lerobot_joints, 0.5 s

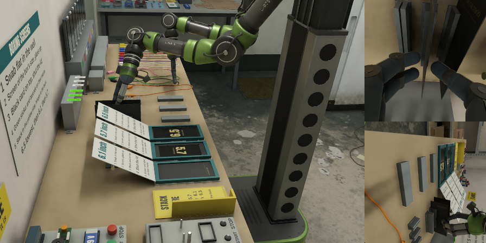R joints 24 -8 106 21 -109 -115, 368 -190 906, -9 89 -45, -5 45 89, 126, tips 0 -86 139, 12 84 140, -12 85 140. L joints -29 24 69 -46 -97 -58, 623 37 877, 35 2 -94, 1 100 3, 13, tips 0 16 145, 12 -14 146, -12 -15 146. Torso joints 692. Base. Camera 590 1213 1463, -15 -85 -50, -99 15 5
{"right_j1.pos": 24.1, "right_j2.pos": -7.8, "right_j3.pos": 106.4, "right_j4.pos": 21.2, "right_j5.pos": -109.1, "right_j6.pos": -114.6, "right_grip.pos": 100, "right_thumb_x.pos": 0.0, "right_thumb_y.pos": -85.6, "right_thumb_z.pos": 139.0, "right_index_x.pos": 11.5, "right_index_y.pos": 84.0, "right_index_z.pos": 140.3, "right_middle_x.pos": -11.5, "right_middle_y.pos": 84.6, "right_middle_z.pos": 140.1, "left_j1.pos": -29.3, "left_j2.pos": 24.0, "left_j3.pos": 68.8, "left_j4.pos": -45.6, "left_j5.pos": -96.9, "left_j6.pos": -58.1, "left_grip.pos": 10, "left_thumb_x.pos": 0.0, "left_thumb_y.pos": 15.7, "left_thumb_z.pos": 145.4, "left_index_x.pos": 11.5, "left_index_y.pos": -14.4, "left_index_z.pos": 146.3, "left_middle_x.pos": -11.5, "left_middle_y.pos": -14.5, "left_middle_z.pos": 146.3, "t1.pos": 691.9, "forward.pos": 0.0, "left.pos": 0.0, "turn_left.pos": 0.0}

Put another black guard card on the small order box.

{"right_j1.pos": 24.1, "right_j2.pos": -7.8, "right_j3.pos": 106.4, "right_j4.pos": 21.3, "right_j5.pos": -109.1, "right_j6.pos": -114.7, "right_grip.pos": 100, "right_thumb_x.pos": 0.0, "right_thumb_y.pos": -85.5, "right_thumb_z.pos": 139.5, "right_index_x.pos": 11.5, "right_index_y.pos": 84.6, "right_index_z.pos": 140.2, "right_middle_x.pos": -11.5, "right_middle_y.pos": 85.5, "right_middle_z.pos": 139.8, "left_j1.pos": -29.2, "left_j2.pos": 24.0, "left_j3.pos": 68.4, "left_j4.pos": -45.5, "left_j5.pos": -96.5, "left_j6.pos": -57.8, "left_grip.pos": 3, "left_thumb_x.pos": 0.0, "left_thumb_y.pos": 10.7, "left_thumb_z.pos": 145.4, "left_index_x.pos": 11.5, "left_index_y.pos": -10.4, "left_index_z.pos": 146.3, "left_middle_x.pos": -11.5, "left_middle_y.pos": -10.5, "left_middle_z.pos": 146.3, "t1.pos": 691.9, "forward.pos": 0.0, "left.pos": 0.0, "turn_left.pos": 0.0}
